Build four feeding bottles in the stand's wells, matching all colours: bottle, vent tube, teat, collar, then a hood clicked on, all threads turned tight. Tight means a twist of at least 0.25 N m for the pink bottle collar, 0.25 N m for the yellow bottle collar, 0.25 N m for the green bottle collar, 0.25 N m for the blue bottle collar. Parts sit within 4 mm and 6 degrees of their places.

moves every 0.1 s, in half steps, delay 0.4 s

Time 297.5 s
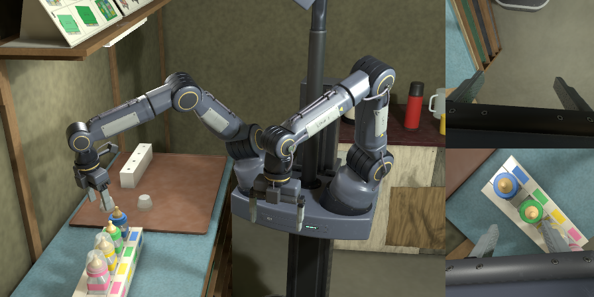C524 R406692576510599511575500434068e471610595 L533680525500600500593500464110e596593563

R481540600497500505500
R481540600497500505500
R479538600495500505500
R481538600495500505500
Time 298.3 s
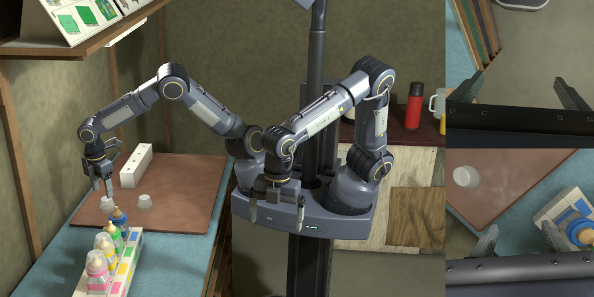C524 R396708620505600505575500434068e461609613 L533680525500600500593500464110e596593563

R483552590497500505500
R489550562
R495542535
R500524512
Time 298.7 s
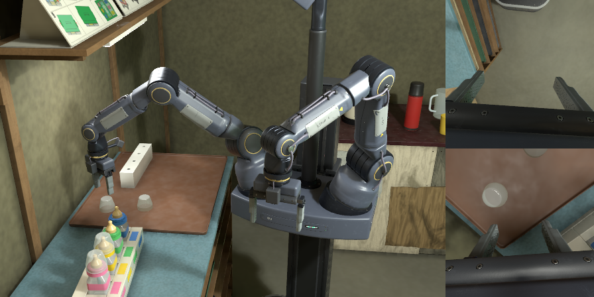C524 R391718642502600502575500434068e453615621 L533680525500600500593500464110e596593563

hold
R502498500
hold
R502502502
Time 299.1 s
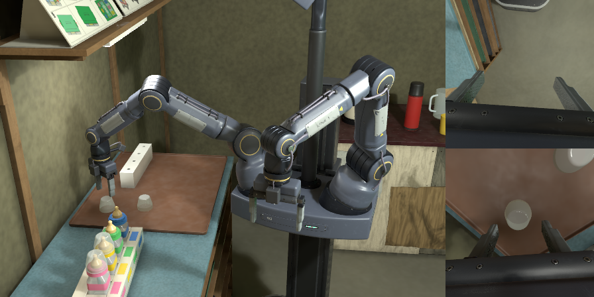C524 R388728656500600501575500434068e446624628 L533680525500600500593500464110e596593563

R500520500498500500500
R500542500
R500548500
R500540500
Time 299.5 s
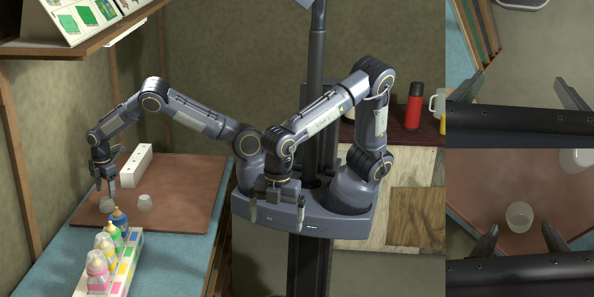C524 R388730656500600501575500434068e445624628 L533680525500600500593500464110e596593563

R502520500
R504506501
hold
hold
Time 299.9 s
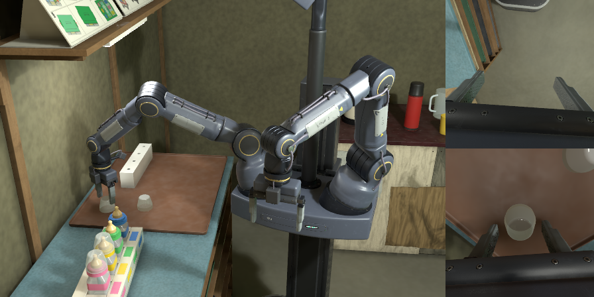C524 R388737656500600500575500434068e443629629 L532680525500600500593500464110e596593563

R502498502500500500473
hold
hold
hold
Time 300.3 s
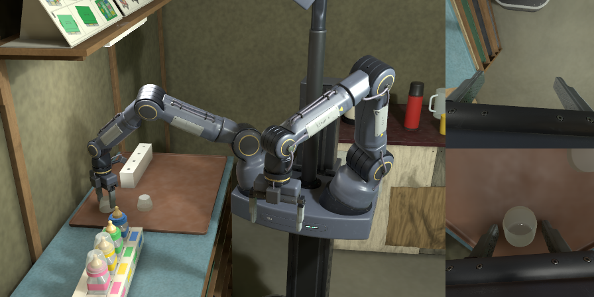C524 R388740656500600500575500434068e442631629 L533680525500600500593500464110e596593563

R502498500
hold
R502494500
R503474495
R508452485
R514434459
